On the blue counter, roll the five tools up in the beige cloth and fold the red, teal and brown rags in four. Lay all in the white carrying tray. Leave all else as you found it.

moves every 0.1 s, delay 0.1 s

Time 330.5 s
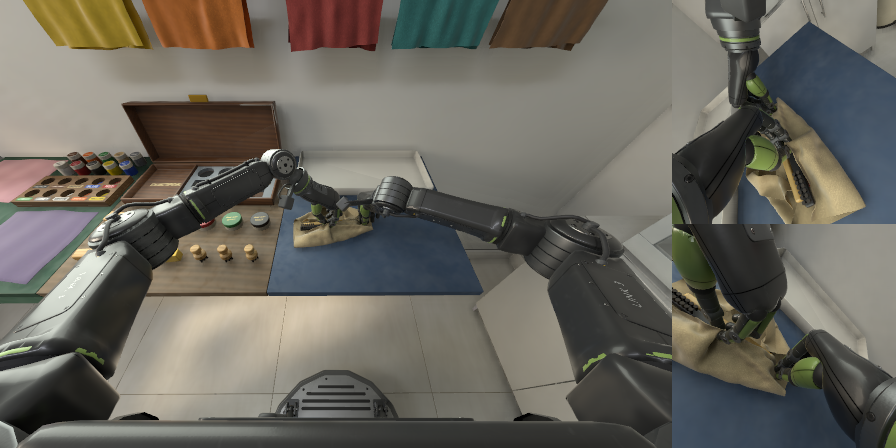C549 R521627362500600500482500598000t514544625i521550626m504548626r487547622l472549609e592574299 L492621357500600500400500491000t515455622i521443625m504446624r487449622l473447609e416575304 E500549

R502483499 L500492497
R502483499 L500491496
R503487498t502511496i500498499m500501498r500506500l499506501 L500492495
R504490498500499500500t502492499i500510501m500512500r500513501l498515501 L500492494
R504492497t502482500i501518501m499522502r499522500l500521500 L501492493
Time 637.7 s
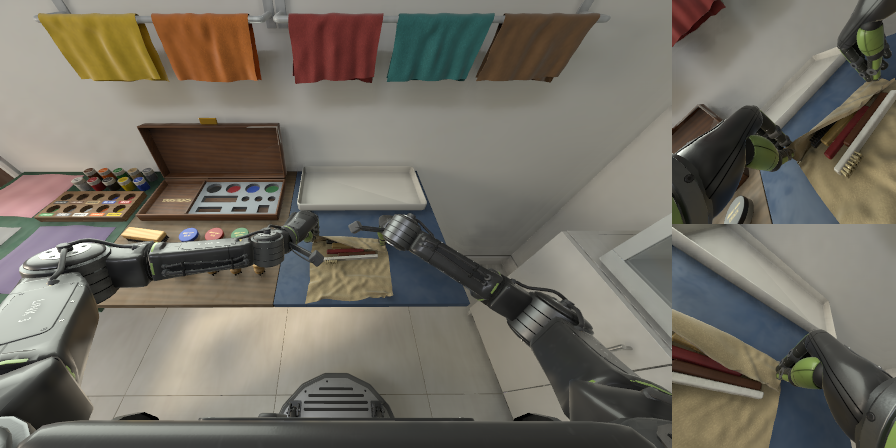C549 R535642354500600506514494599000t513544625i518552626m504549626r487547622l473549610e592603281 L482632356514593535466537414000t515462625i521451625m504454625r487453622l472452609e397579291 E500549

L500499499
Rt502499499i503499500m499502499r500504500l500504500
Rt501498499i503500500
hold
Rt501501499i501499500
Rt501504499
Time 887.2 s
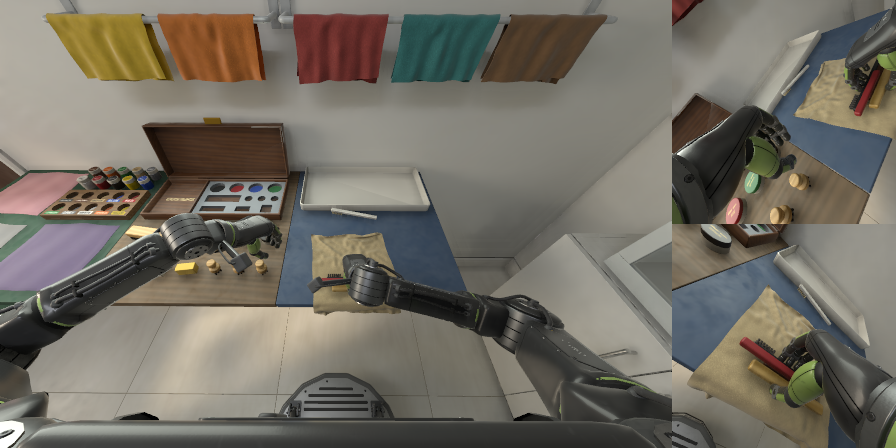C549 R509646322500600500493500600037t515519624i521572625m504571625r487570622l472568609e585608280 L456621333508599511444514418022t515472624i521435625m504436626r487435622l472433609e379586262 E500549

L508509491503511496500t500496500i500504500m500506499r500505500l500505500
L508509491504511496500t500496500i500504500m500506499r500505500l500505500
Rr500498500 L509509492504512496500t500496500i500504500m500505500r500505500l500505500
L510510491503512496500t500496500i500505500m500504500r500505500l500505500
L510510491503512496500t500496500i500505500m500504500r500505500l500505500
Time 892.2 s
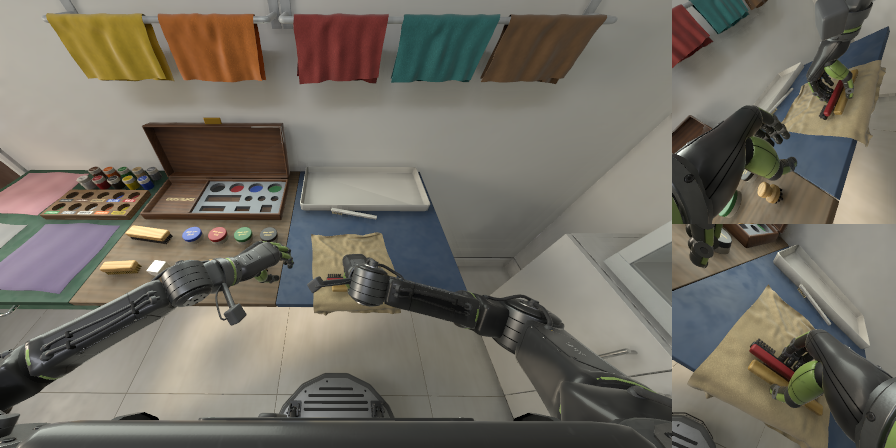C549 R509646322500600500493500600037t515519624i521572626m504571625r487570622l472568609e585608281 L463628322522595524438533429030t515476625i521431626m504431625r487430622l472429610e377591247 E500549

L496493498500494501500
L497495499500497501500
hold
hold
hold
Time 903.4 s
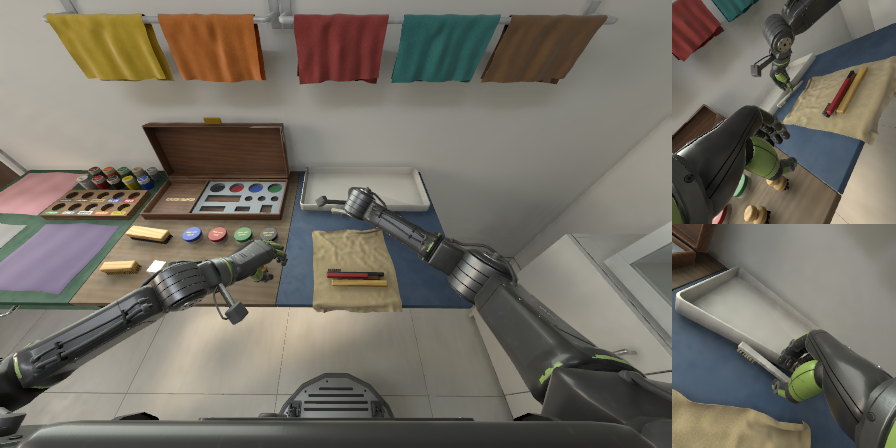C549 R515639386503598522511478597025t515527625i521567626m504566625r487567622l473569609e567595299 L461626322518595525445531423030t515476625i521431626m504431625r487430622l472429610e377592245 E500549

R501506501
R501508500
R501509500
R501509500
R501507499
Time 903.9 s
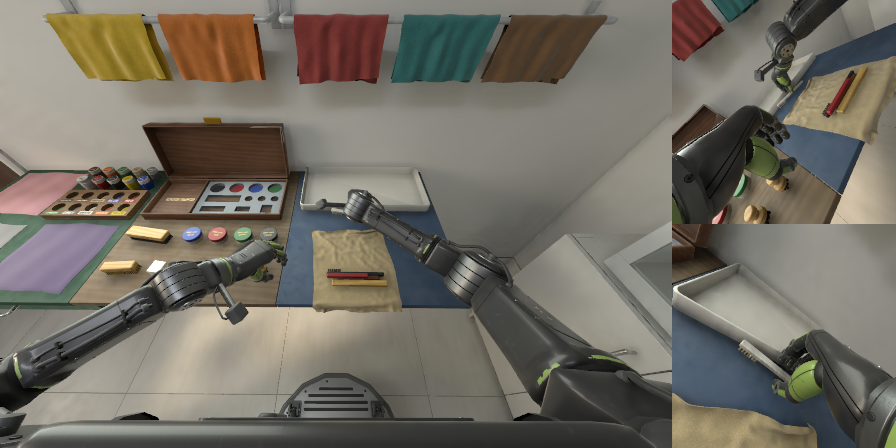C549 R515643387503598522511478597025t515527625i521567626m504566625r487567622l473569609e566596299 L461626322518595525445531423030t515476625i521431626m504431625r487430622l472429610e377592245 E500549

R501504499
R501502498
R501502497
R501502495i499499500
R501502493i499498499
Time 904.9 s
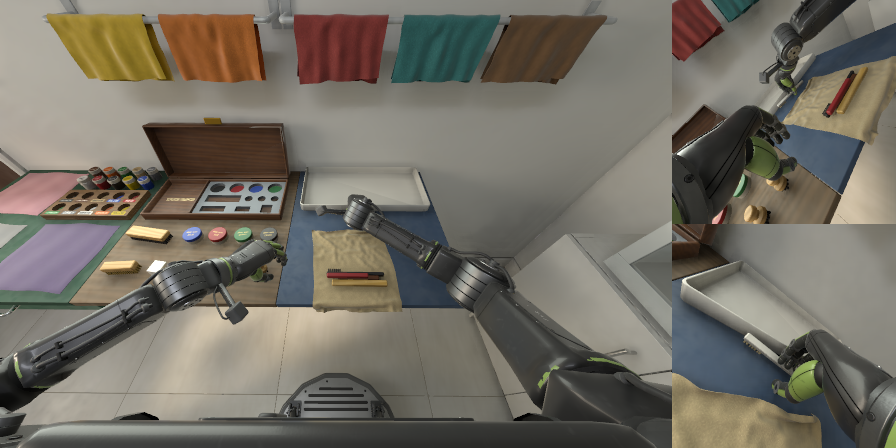C549 R514645383502597523511477597024t515527625i521566625m504566625r487567622l473569609e567599297 L461626322518595525445531423030t515476625i521431626m504431625r487430622l472429610e377592245 E500549

R501499493
R501499494i500501500
R501498496
R501496498
R501493500
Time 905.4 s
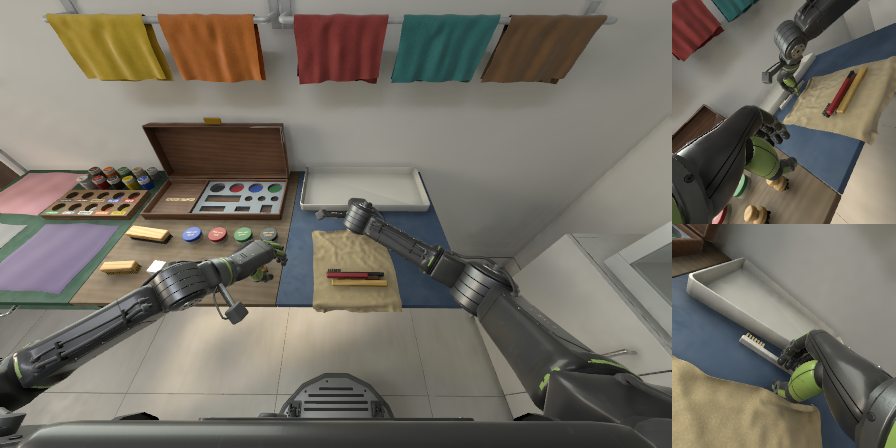C549 R514646380503597522511478597024t515527625i521566625m504566625r487567622l473569609e569600295 L460626322518595525445531423030t515476625i521431626m504431625r487430622l472429610e377592245 E500549

R501490501
R500488501e502494505
R501489501e502494505 Le499498502
R501490500
hold
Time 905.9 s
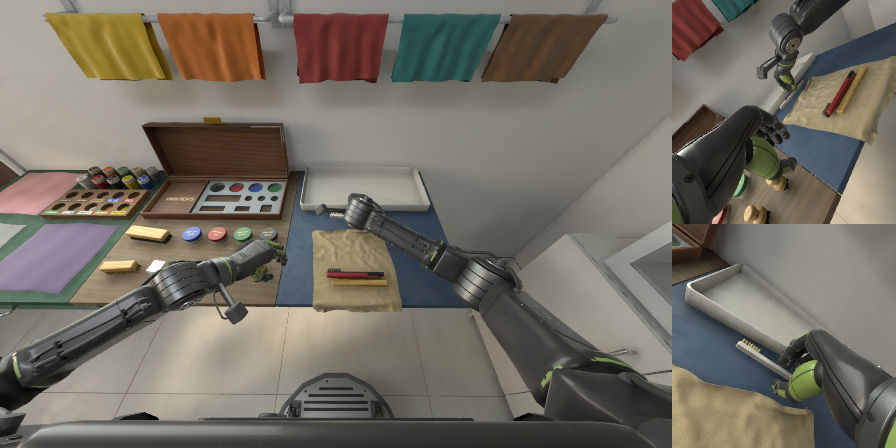C549 R515641381503597522511478597024t515527625i521566625m504566625r487567622l473569609e570598297 L460625322518595525445531423030t515476625i521431626m504431625r487430622l472429610e377591246 E500549

hold
hold
R500499503498500500500i500501500m500501500r500501500l500501500
R499500507496500501500
R498500510495500501500
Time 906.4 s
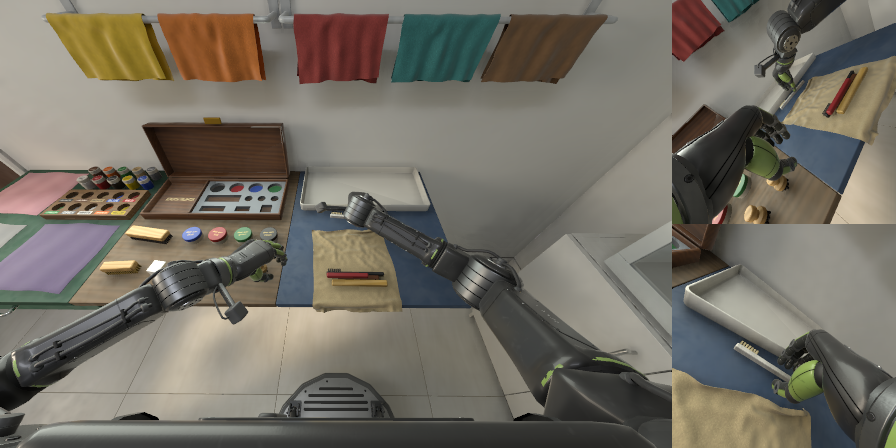C549 R514640382503598521511479597025t515527625i521566625m504566625r487567622l473569609e569597297 L460625322518595525445531423030t515476625i521431626m504431625r487430622l472429610e377591246 E500549

R499500511495500501500
R499500509496500501500
R500501506497500500500
R501503503
R501504501
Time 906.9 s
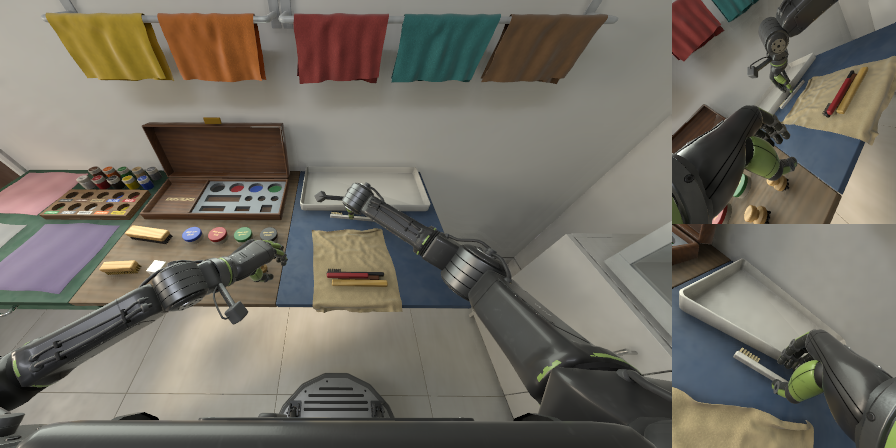C549 R513641386502599512511487599025t515527625i521567625m504567625r487568622l473570609e564594301 L461625322518595525445531423030t515476625i521431626m504431625r487430622l472429610e377591246 E500549

R501506499
R500507499
R501508499
R501508499
R501506500
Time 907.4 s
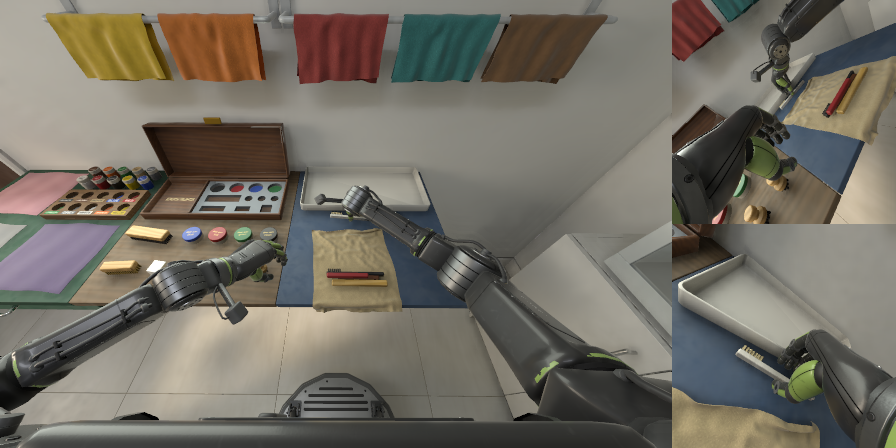C549 R513645387502599512511488599024t515527625i521567625m504566625r487568622l473570609e562595300 L461625322518595525445531423030t515476625i521431626m504431625r487430622l472429610e377591246 E500549

R501503500m499503501
R501502500m499505502
hold
R502501501m500506502
Rt500506500i500497500m500498501r500494500l500495500
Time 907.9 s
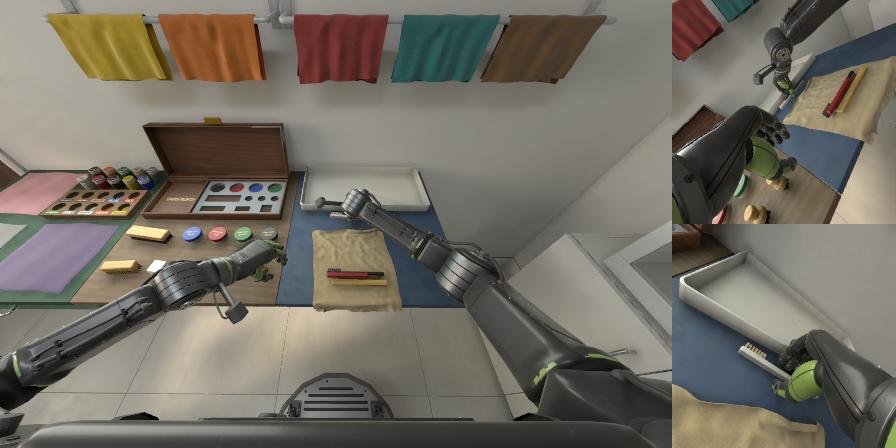C549 R513647387502599513511487599024t515527625i521567625m504564625r487568622l473570609e562595300 L461625322518595525445531423030t515476625i521431626m504431625r487430622l472429610e377591246 E500549

Rm500496501
Rt500506500i500496500m500495500r500494499l500495500
Rt500505500i500496501m500494500r500494499l500494500
Rt500505500m500495500r500494500l500494500
Rt500505500i500495500m500495500l500494500
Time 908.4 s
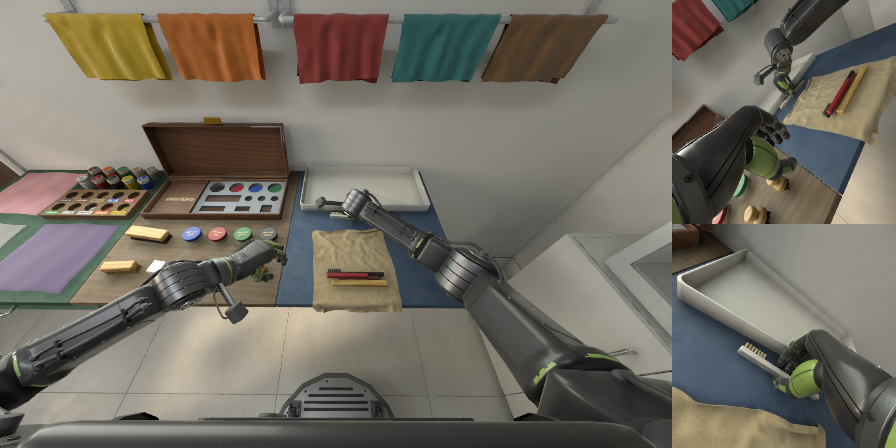C549 R513647387502599512511487599011t515534625i521562626m504558626r487559621l472562610e561595300 L461625322518595525445531423030t515476625i521431626m504431625r487430622l472429610e377591246 E500549

Rt500500499i500493499m500499499r500495500l500494500
Rt500500499i500493499r500494500l500494500
Rt500505499i500499500m501498499
Rt501513497i500499499m501496499r501499499
Rt501519495i500496498m500495499r501497499
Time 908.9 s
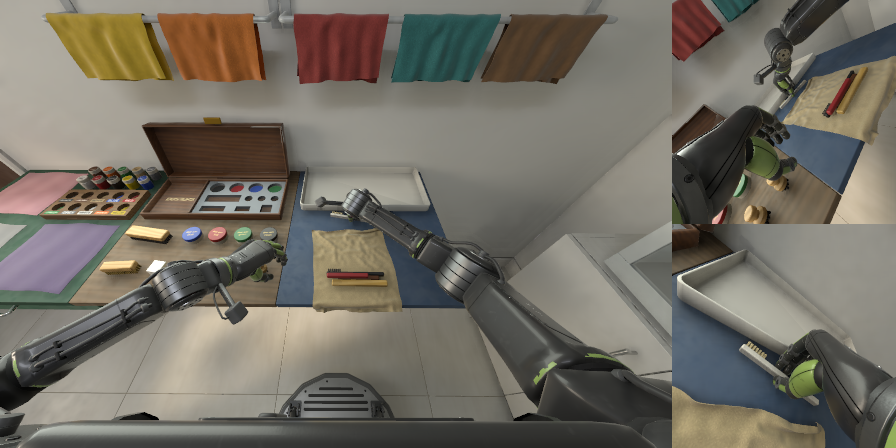C549 R513647387502599512511488599007t515534625i521557626m504556625r487553622l472553610e562595300 L461625322518595525445531423030t515476625i521431626m504431625r487430622l472429610e377591246 E500549

Rt501518494i500492497m500495498r501498499
Rt500516495
hold
hold
hold
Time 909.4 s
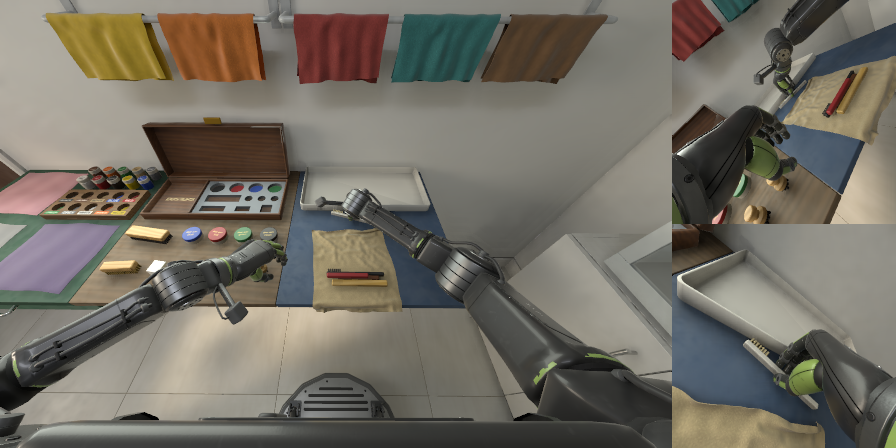C549 R513647387502599512511488599005t516537625i521559626m504555625r488552622l472553610e562595300 L461625322518595525445531423030t515476625i521431626m504431625r487430622l472429610e377591246 E500549

Rt500508498i500495499m500497499r500499500
Rt500500499i500499500m500499500r500499500
Rt500498500i500502500m500502500r500502500l500502500
Rt500496500i500504500m500504500r500504500l500505500
Rt499490499i500511499m500512500r500516500l500516500
Rt499491499i500508499m500510499r500513500
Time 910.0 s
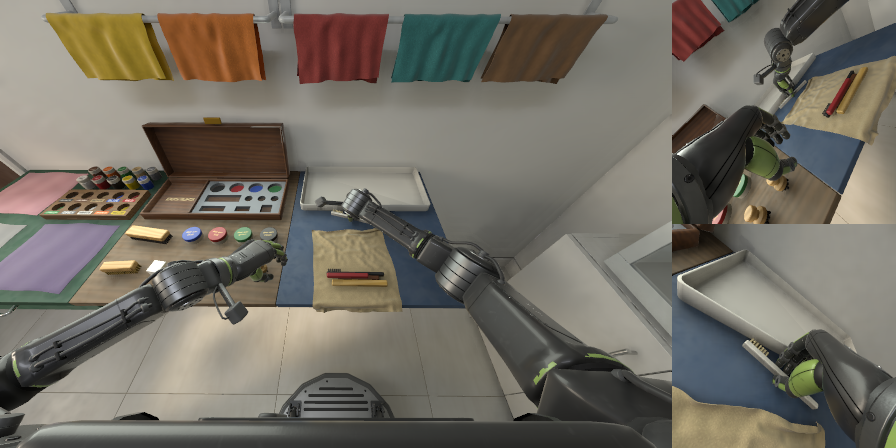C549 R513647387502599512511488599012t516533625i522562626m504559626r488556622l472557610e562595300 L461625322518595525445531423030t515476625i521431626m504431625r487430622l472429610e377591246 E500549

Rt499495500i500503500m500506500
Rm500505501
Rt500501500m500505501
Rm500505501
Rm500506501
hold
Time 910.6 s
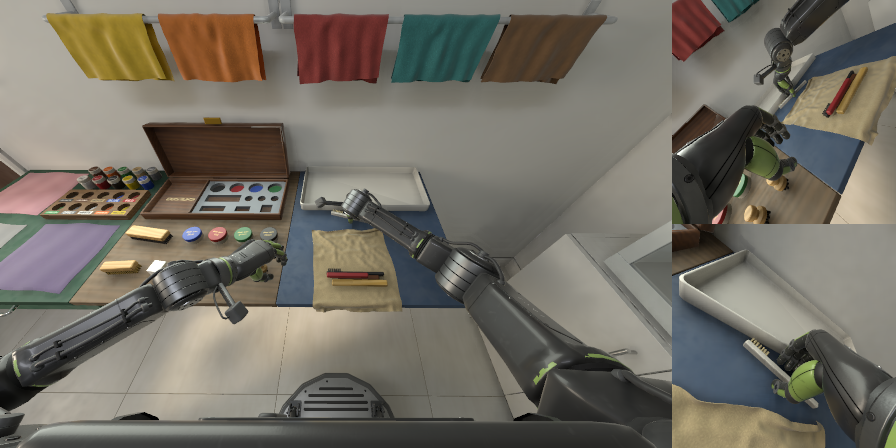C549 R513647387502599512511487599024t515527624i521567626m504564624r488567622l472569610e562595300 L461625322518595525445531423030t515476625i521431626m504431625r487430622l472429610e377591246 E500549

R504499499
R508499497m500505502
R515499495
R521499493
R525499492m500498499e524500494
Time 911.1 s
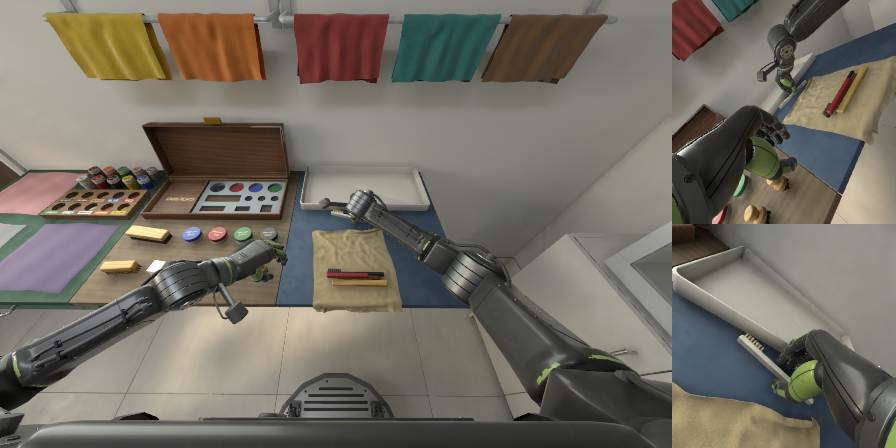C549 R518647386502599513511487599026t515527624i521567626m504570626r488567622l472569610e565596299 L461625322518595525445531423030t515476625i521431626m504431625r487430622l472429610e377591246 E500549

R525498491m500497499
R521498492m500497499
R516500494
R510500496
hold
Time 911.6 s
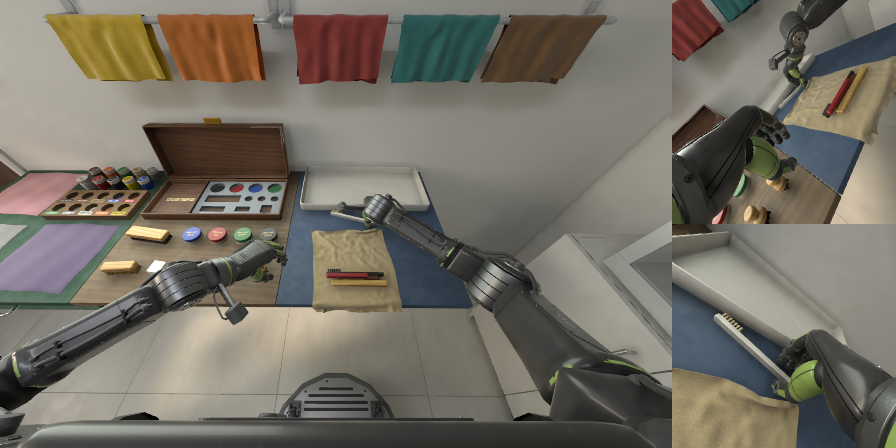C549 R528647382502599512511487599025t515527624i521567626m504567625r488567622l472569610e576597295 L460626322518595525445531423030t515476625i521431626m504431625r487430622l472429610e377591246 E500549

hold
Rt500505500i500494500m500495500r500494500l500494500
hold
Ri499493500m500495500r500494500l500494500
Rt500504500i499493500m500495500r500494500l500494500
R501498499t500504500i500493500m500495500r500494500l500494500
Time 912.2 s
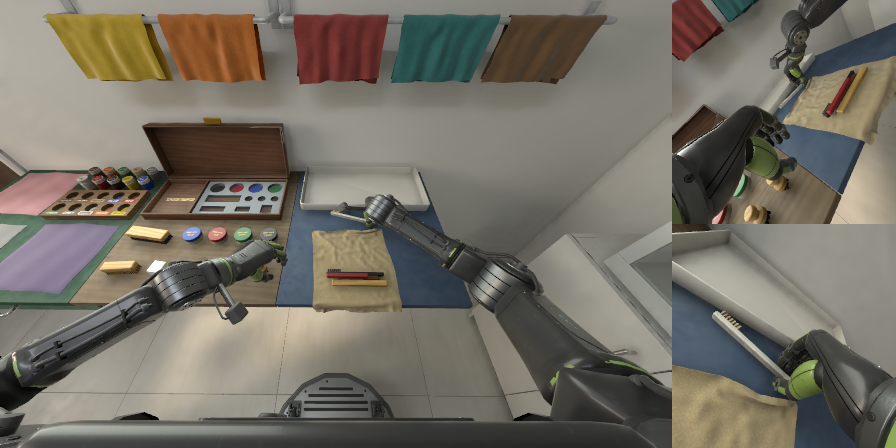C549 R528647382502599512511488599015t515532624i521561626m504562625r488561622l472563610e577597295 L460626322518595525445531423030t515476625i521431626m504431625r487430622l472429610e377591246 E500549

Rt500504500i500492499m500495500r500494499l501493500
Rt500499500i500498499m500494500r500494499l501493499
Rm500494500
Rt500504499i500497499m500499499r500495500l500496500
Rt501511498i500494499r500496500l500497500
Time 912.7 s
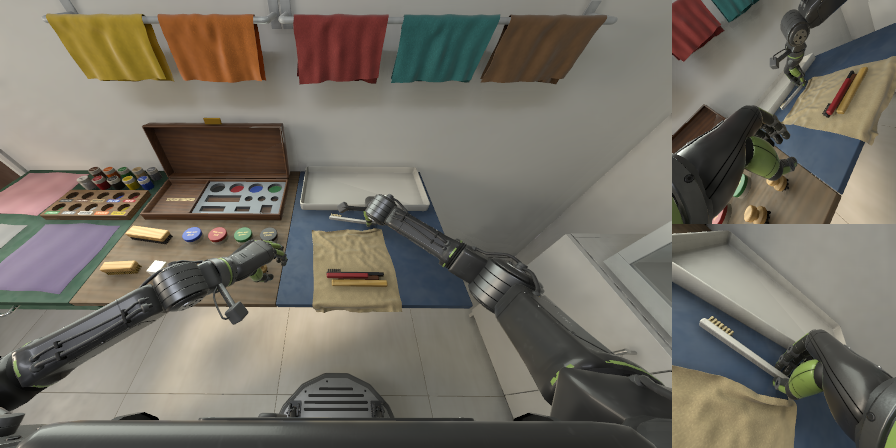C549 R528647382502599512511488599008t515531625i521555626m504554626r488552621l473553609e577597295 L460626322518595525445531423030t515476625i521431626m504431625r487430622l472429610e377591246 E500549

Rt501516496i499491498m500500499
Rt501518494i499489496m500497498
Rr501497498
Rt501516495r501496498
R501500499
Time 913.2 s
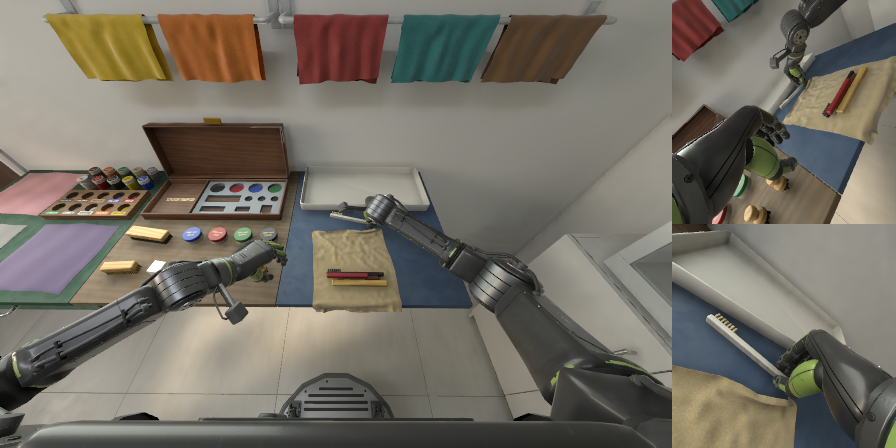C549 R529647382502599512511488599005t515534625i521555626m504554624r487550622l473550609e577597295 L460626322518595525445531423030t515476625i521431626m504431625r487430622l472429610e377591246 E500549

Rm501498500r500498499
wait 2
R501496499
R501492499
R501487499
R501485498
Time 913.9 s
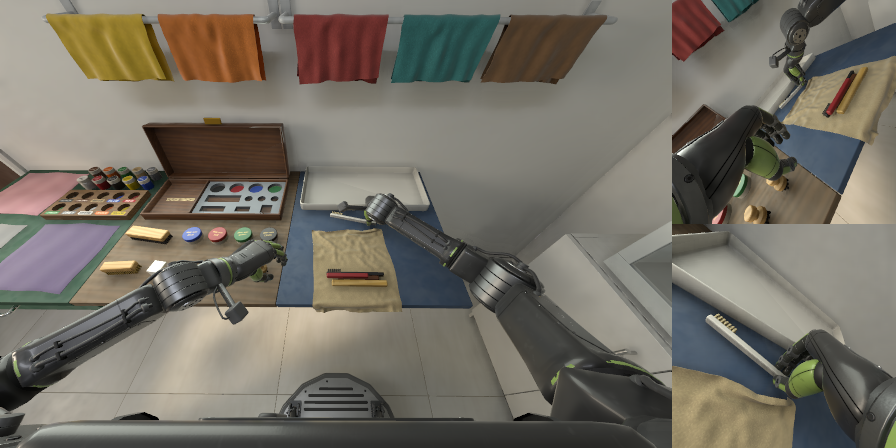C549 R529646382502599512511488599005t516534625i521555626m505554625r487550622l473550609e577597295 L460626322518595525445531423030t515476625i521431626m504431625r487430622l472429610e377591246 E500549

R501485497
R501486497
R501488497
R501491497
R501493496t500516495r501497499
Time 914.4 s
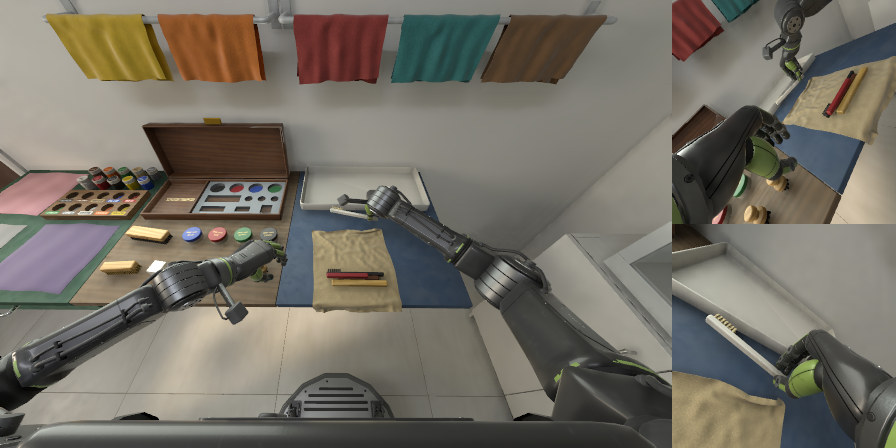C549 R529639381502599512511488599005t516534625i521555626m505554625r487550622l473550609e579595296 L460626322518595525445531423030t515476625i521431626m504431625r487430622l472429610e377591246 E500549

R501494493500499500500
R501496489500498501500
R502497486500497501500
R501496482500496500500e514499494
R501496479500495500500
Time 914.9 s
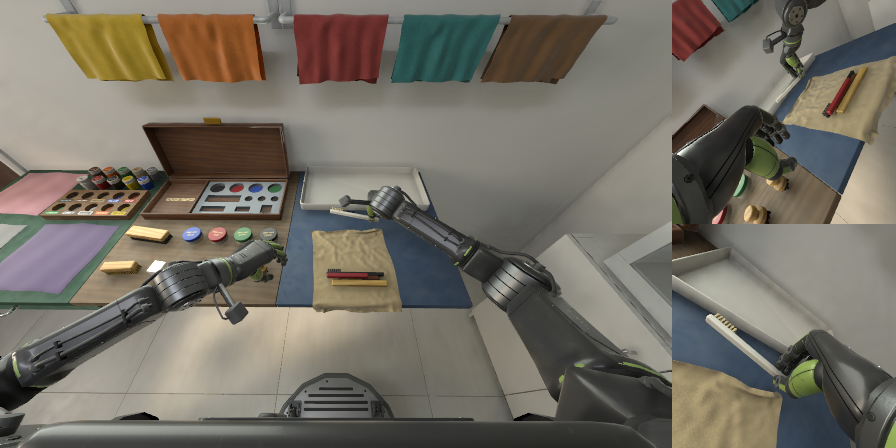C549 R529637377501599513508487599005t515534625i521555626m505554625r488550622l473550609e583595294 L460626322518595525445531423030t515476625i521431626m504431625r487430622l472429610e377591245 E500549

R501496478500494500500
R502497476499494500500
R502497474499494500500
R501498472500494500500
R501497472500494500500
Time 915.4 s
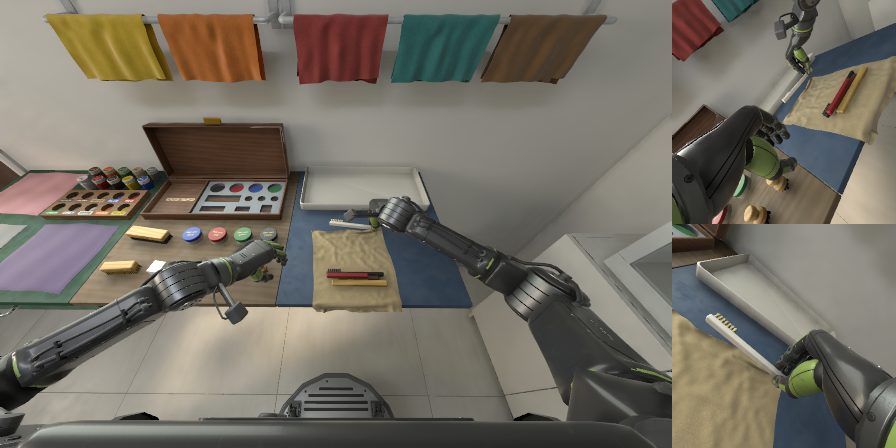C549 R529635364500599512498488599005t515534625i521555626m505554625r488550622l473550609e592596288 L460626322518595525445531423030t515476625i521431626m504431625r487430622l472429610e377591246 E500549

R501498471500493500500
R501498472500494500500
R501498472499494500500e515497489
R501498473499494500500e515496490
R501498474500495500500e513497490
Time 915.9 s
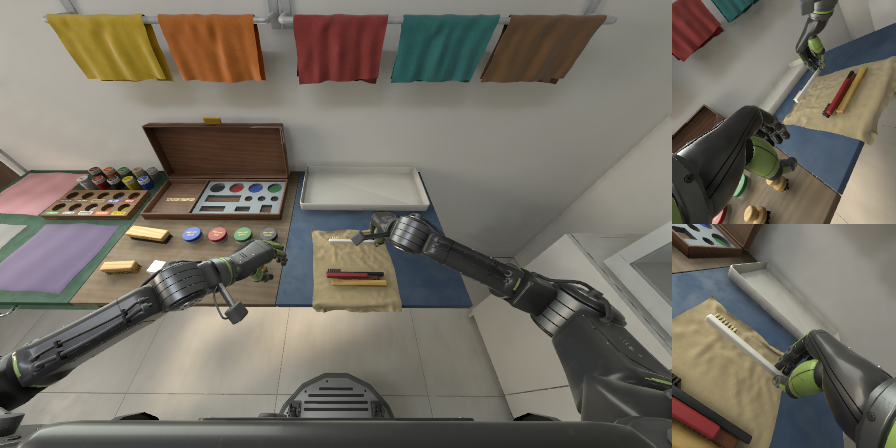C549 R529634349499599512486488598005t515534625i521555626m505554625r488550622l473550609e600596282 L460626322518595525445531423030t515476625i521431626m504431625r487430622l472429610e377591246 E500549

R500499476500496501500
R500498478500497501500
R501499480499498500500
R501499483500498500500
R500500485500499500500t499515495i499489496r501496498
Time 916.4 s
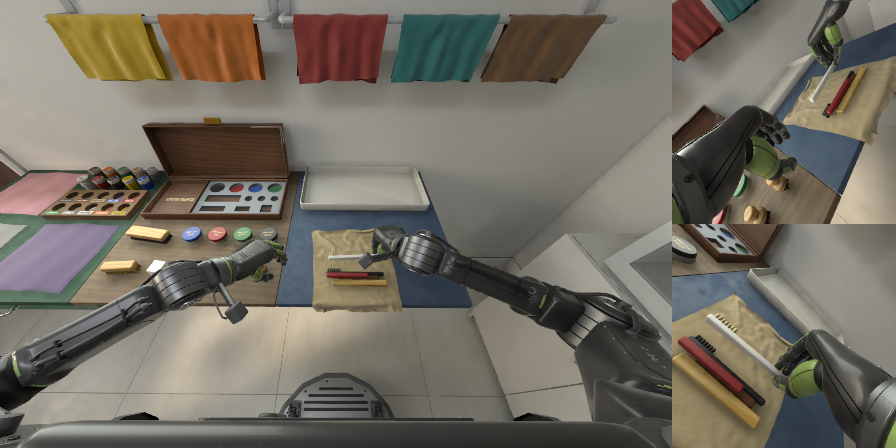C549 R529634337497599512479488597005t515534625i521555626m505554625r488550622l473550609e606595276 L460625322518595525445531423030t515476625i521431626m504431625r487430622l472429610e377591246 E500549

R500501486
R500503487
R500504488
R500504488
R501504490
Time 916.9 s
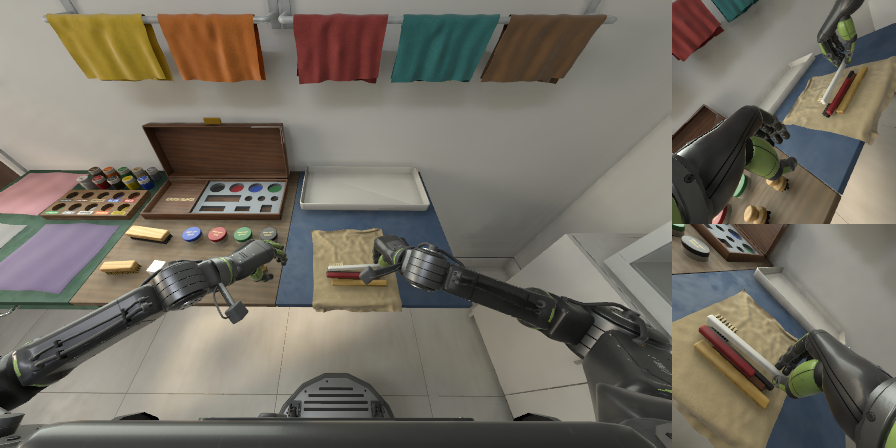C549 R529635330497599512478488597005t515534625i521555626m505553625r488550622l473550609e608596273 L460625322518595525445531423030t515476625i521431626m504431625r487430622l472429610e377591246 E500549

R501504492
R500503493
hold
hold
hold
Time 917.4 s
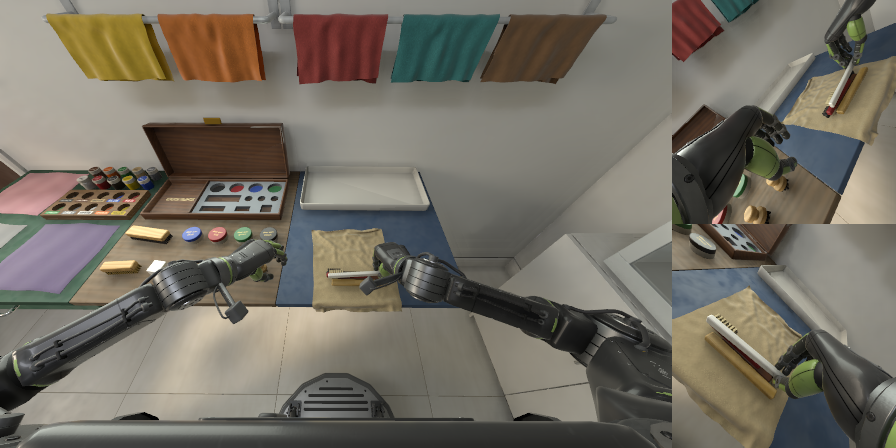C549 R529637326497599512478488597005t515534625i521555626m505553625r488550622l473550609e608597270 L460625322518595525445531423030t515476625i521431626m504431625r487430622l472429610e377591246 E500549

hold
hold
R500499499
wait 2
R500501498
R500503496
R500505496
R500505496
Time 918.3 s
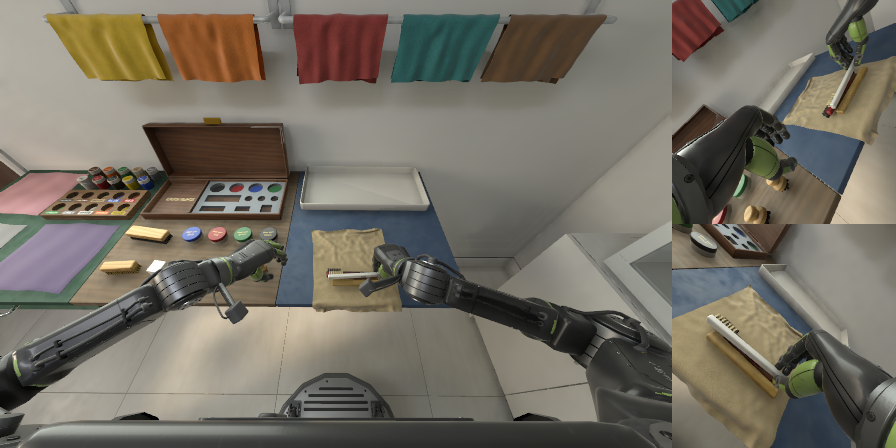C549 R529638326497599512478488597005t515534625i521555626m505553625r488550622l473550609e608598270 L460625322518595525445531423030t515476625i521431626m504431625r487430622l472429610e377591246 E500549

R500504498
R500504499
R500504499
R501503498
R501502499
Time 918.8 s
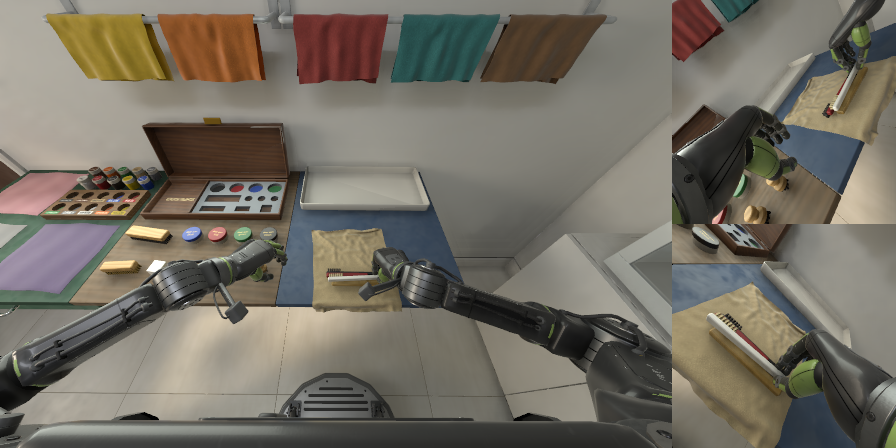C549 R529641325497599512478488597005t515534625i521555626m505553625r488550621l473550609e608599269 L460625322518595525445531423030t515476625i521431626m504431625r487430622l472429610e377591246 E500549

R501501499i499488495m499499499r500498499
R500500499
hold
hold
R500499499500501500500
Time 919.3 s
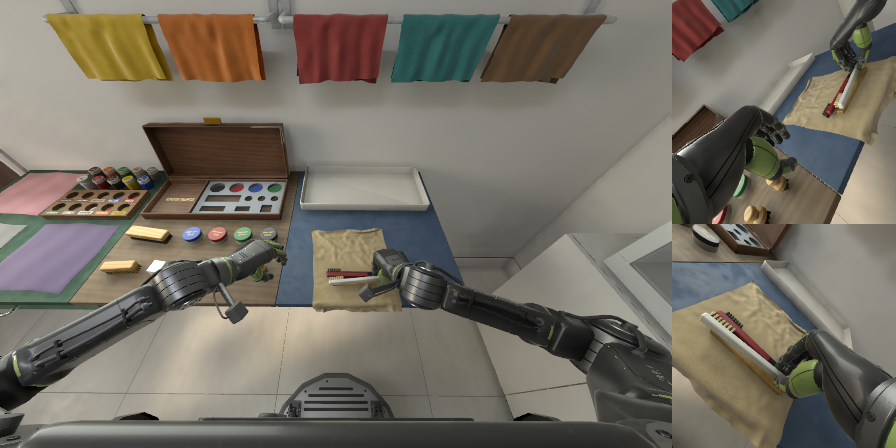C549 R529642325497599512478488597006t514534625i521554626m503554625r488549621l473550609e608599268 L460625322518595525445531423030t515476625i521431626m504431625r487430622l472429610e377591246 E500549

hold
R500498499500502500500
Rt500511497i499492497r500499500
R500499499t500504499i500497499m500499500r500499500
Rt500499500i500501500m500501500r500501500l500501500
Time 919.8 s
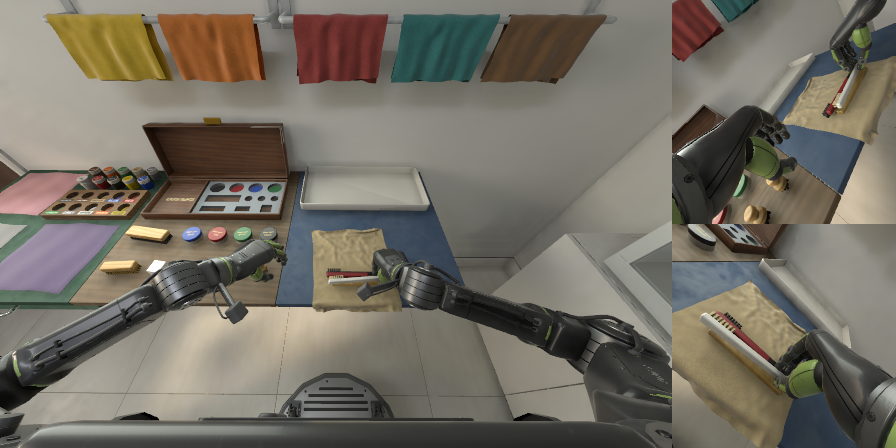C549 R529642325498599512481488597006t514533625i521554626m503554625r488549621l473550609e607600269 L460625322518595525445531423030t515476625i521431626m504431625r487430622l472429610e377591246 E500549

Rt500497500i500503500m500503500r500504500l500504500
Rt500495500i500505500m500506500l500506500
Rt501493499i500512499m500510500r500512500l499513500
Rt501497499i500509499r500509500l500510500
Rt501500500i500505500r500509500l500508500
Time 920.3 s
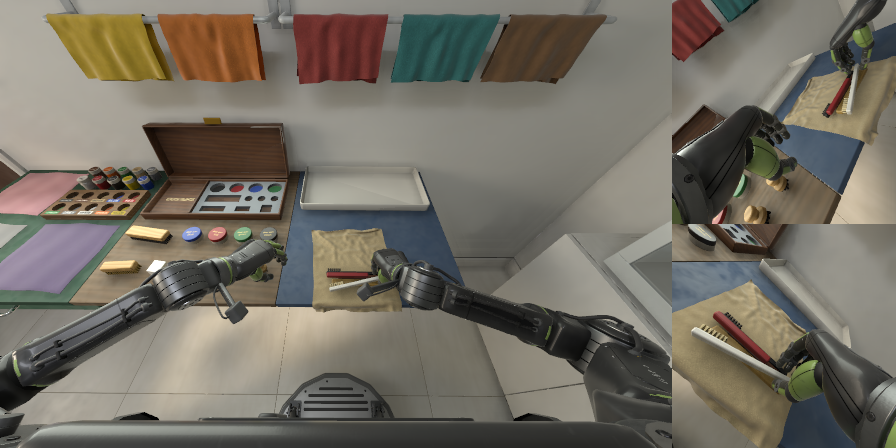C549 R529642325498599512481488597021t515527625i521563625m503563625r488557621l472560609e607600269 L460625322518595525445531423030t515476625i521431626m504431625r487430622l472429610e377591246 E500549

Rr500506501l500506500
R501499499m501500500l500504500
Rt500501500
R500498499r500501500
R500496499
R501494499
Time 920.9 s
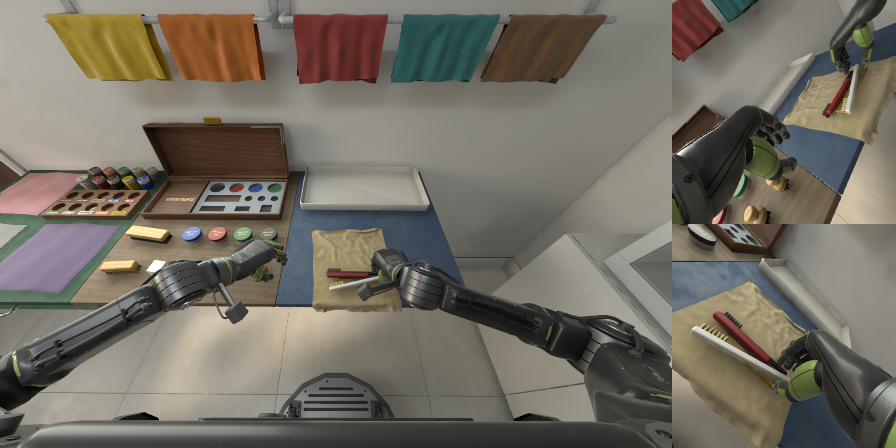C549 R529642325498599512481488597023t515528625i521565626m504565625r488565622l472568609e607600269 L460625322518595525445531423030t515476625i521431626m504431625r487430622l472429610e377591246 E500549

R501493499e502496503
R501493498e502495504
R501492498t500496500i500504500m500504500r500504500l500504500
R502491498
R502490498
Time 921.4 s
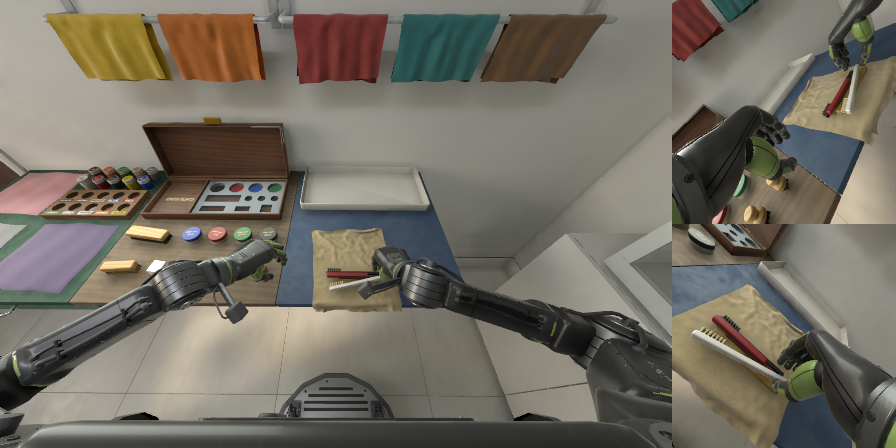C549 R529638325498599512481488597024t515527625i521566626m504566625r488567622l472569609e608598270 L460625322518595525445531423030t515476625i521431626m504431625r487430622l472429610e377591246 E500549

R503489497
R504488497
R503490497
R503492498
R502495498
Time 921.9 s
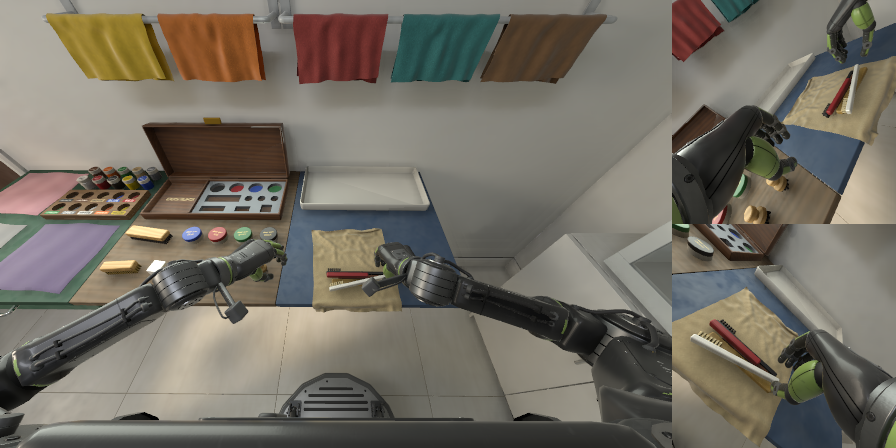C549 R531633324498599512480488597030t515524625i521569626m504569625r488570622l472572609e610596270 L460625322518595525445531423030t515476625i521431626m504431625r487430622l472429610e377591246 E500549

hold
hold
hold
R504502494504500501500t500489500i500511500m500511500r500511500l501509500 L510501497502497499500t500510500i500490500m500490500r500489500l500490500
R508504489507500501500t500485500i500515500m500515500r500512500l500515500 L519502496504495498500t500515500i500485500m500485500r500485500l500485500
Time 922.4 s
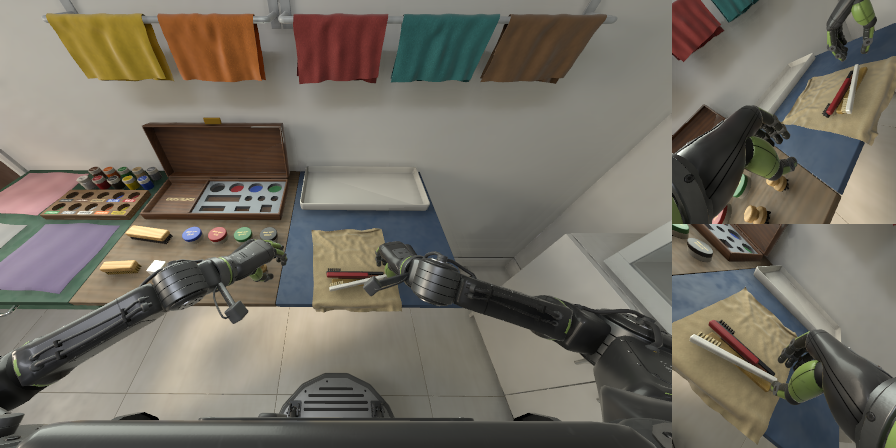C549 R531632323497599513481487597031t515524625i521570626m504570625r488570622l472572609e610595270 L461625322518595526445531422031t515476625i521430626m504430625r487430622l472428610e377591246 E500549

R512506483510500502500r500512500l500513500 L527502494505493497500
R514508481512500503500r500507500 L531502493506492497500
R516510479512500503500 L535504493507491497500
R516510478512500502500 L536504494507491497500
R514509479512500502500 L535504494506491497500
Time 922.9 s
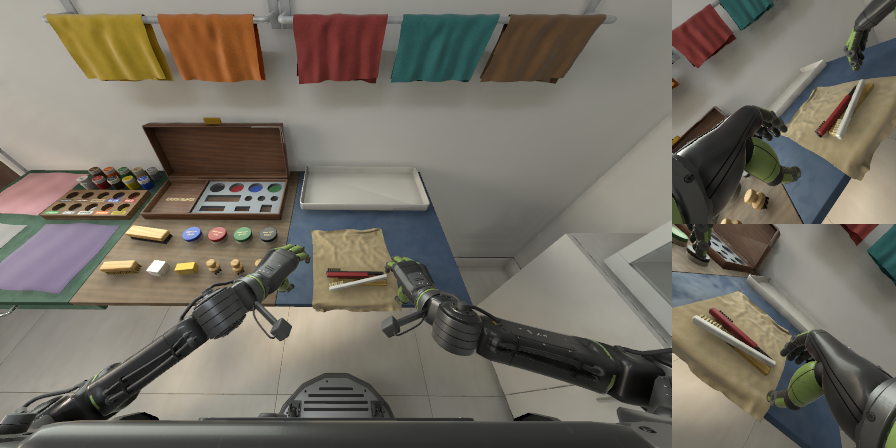C549 R538636315493595532481468593060t515509625i521584626m504584625r488585622l472587609e618594255 L477628320519591538459542419060t515490625i521416626m504416625r487416622l472414610e393612242 E500549

R511509480511500502500 L532504495505492497500
R508509484508500501500 L527505496504494498500e536518488
R505509488505500501500 L522506498503497499500e527511492
R502508492 L517508499e520508494
R499508494501500500500 L514509500501499500500e515506497
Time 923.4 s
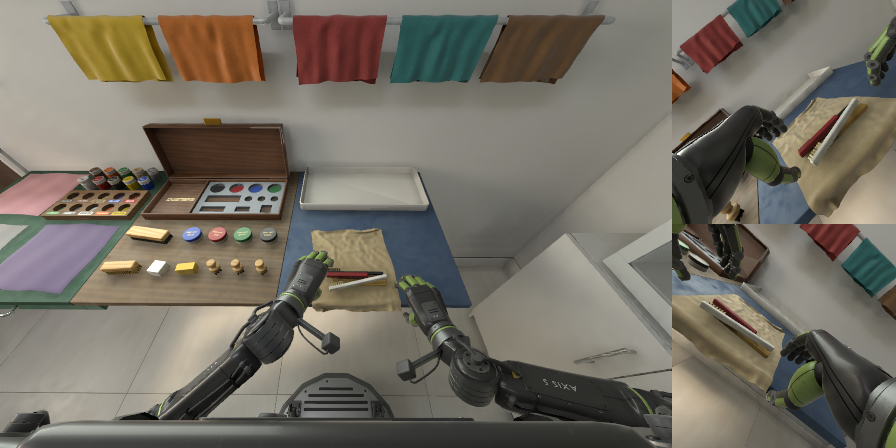C549 R543642306490588546483453587060t515509625i521584626m504584625r488585622l472587609e622591242 L492631319518587547469550419060t515491625i521416626m504416625r487416622l472414610e415626235 E500549

R497507495 L512510501e512504498
R497508495 L511510502e510503499
R497507496 L509510502e508503499
R497506497 L507510502e507503499
R498505497 L505508502e505502499
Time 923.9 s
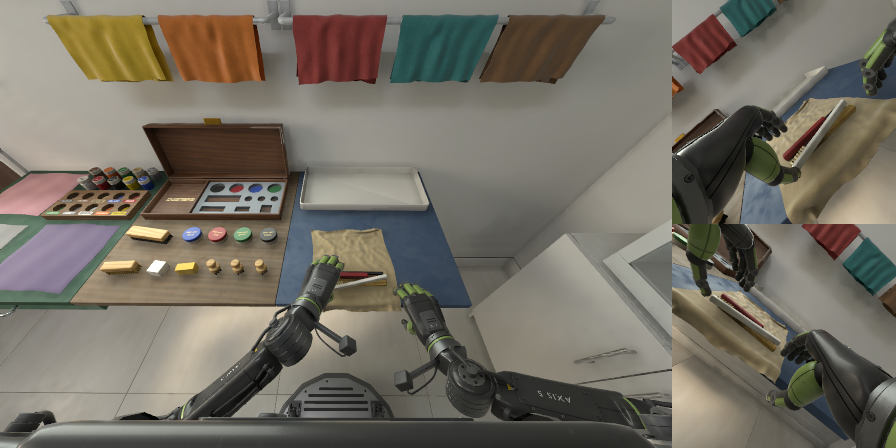C549 R542646304491588546482453586060t515509625i521584626m504584625r488585622l472587609e621593240 L498636320517586547470550419060t515491625i521416626m504416625r487416622l472414610e422628234 E500549

R498504498 L503505503e504501501
R498502499 L502502504e502500502
L500501505e501500504
L500500506e501501505
L499500507e501501505
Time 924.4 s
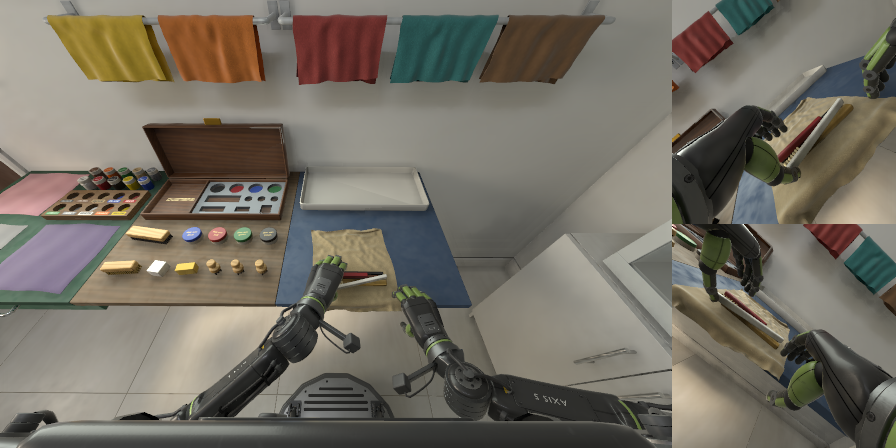C549 R541648303491588546482453586060t515509625i521584626m504584625r488585622l472587609e621594240 L500639322517586547470550419060t515491625i521416626m504416625r487416622l472414610e424629235 E500549

L499499506
L499499504
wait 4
L499500500
R498499500 L498500501
hold
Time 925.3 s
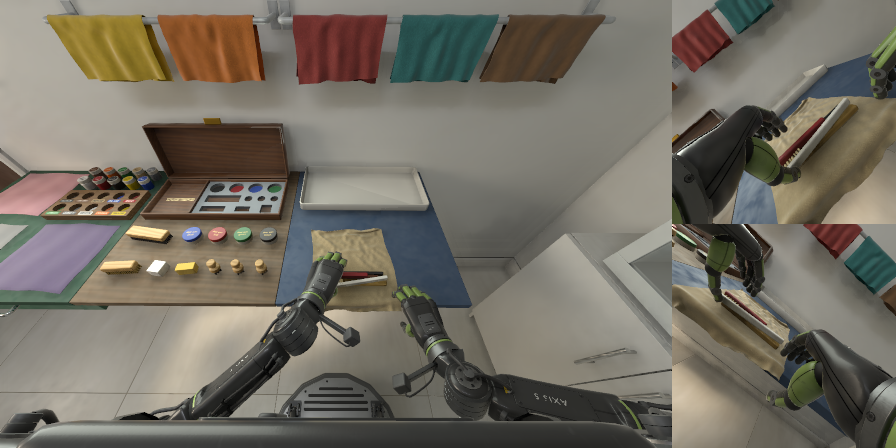C549 R541647303491588546482453586060t515509625i521584626m504584625r488585622l472587609e621594240 L500639324517586547470550419060t515491625i521416626m504416625r487416622l472414610e424629237 E500549

hold
hold
L499499501
L499499503
L499500504
L499500504
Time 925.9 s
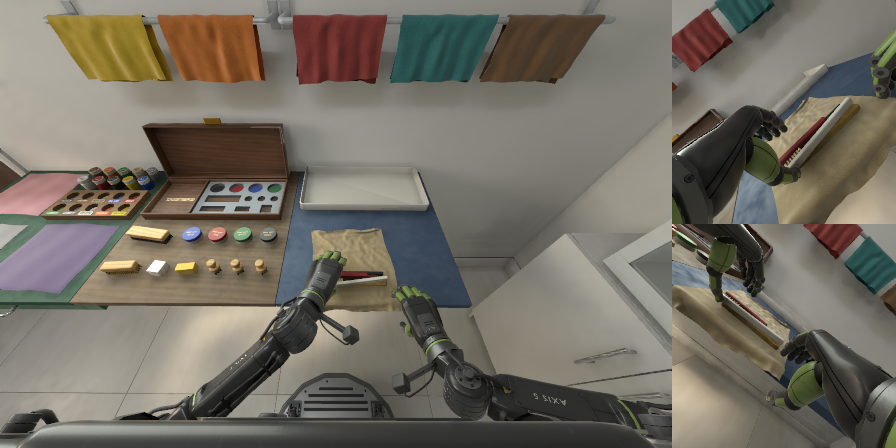C549 R541647303491588546482453586060t515509625i521584626m504584625r488585622l472587609e621594240 L499639325517586547470550419060t515491625i521416626m504416625r487416622l472414610e424629237 E500549

L499499504
L499499504
L499500503
hold
L499499499
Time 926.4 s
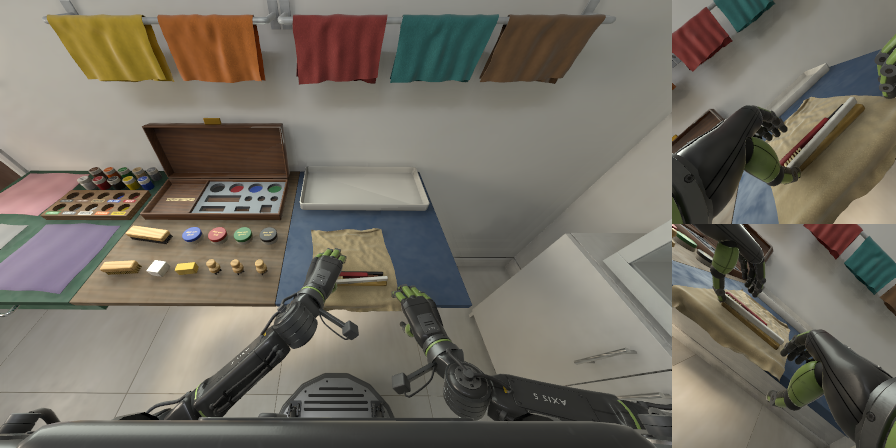C549 R541647303491588546482453586060t515509625i521584626m504584625r488585622l472587609e621594240 L499639327517586547470550419060t515491625i521416626m504416625r487416622l472414610e424629239 E500549

L499498496
L498499493
L498499493
hold
L499499499
